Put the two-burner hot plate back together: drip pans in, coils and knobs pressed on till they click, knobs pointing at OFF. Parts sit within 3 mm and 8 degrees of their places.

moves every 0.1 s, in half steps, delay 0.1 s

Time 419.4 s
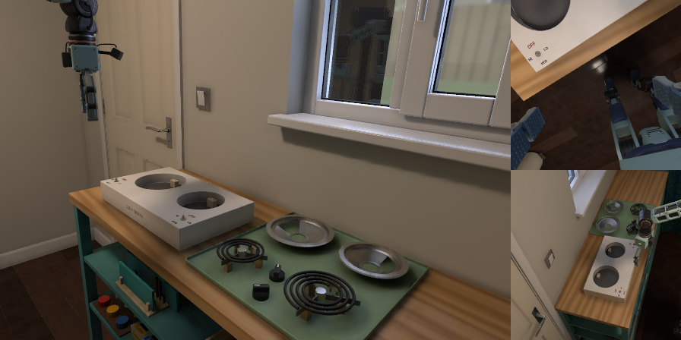C517 R388540482500600500550500413138e342443413

hold
B502498500
B507494500
B513488500
B520483500
B526477500
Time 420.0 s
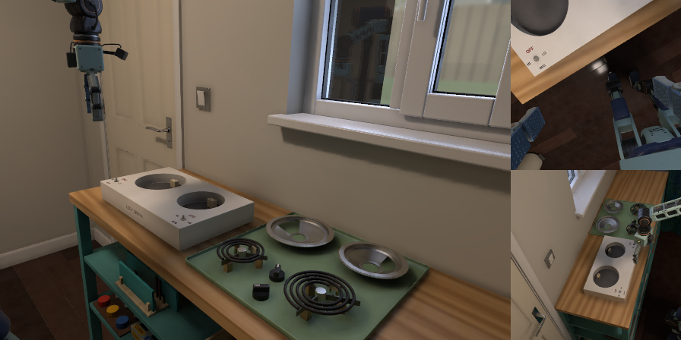C517 R395540481500600500550500413138e349443411

B531473501
B535469501
B537467500
B540465500
B540465501
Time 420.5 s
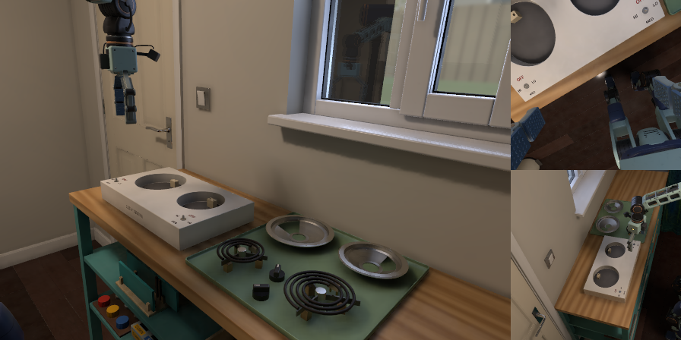C517 R420540476500600500550500413138e374443406

B540465501
B538467500
B536469500
B531473501
B527476501
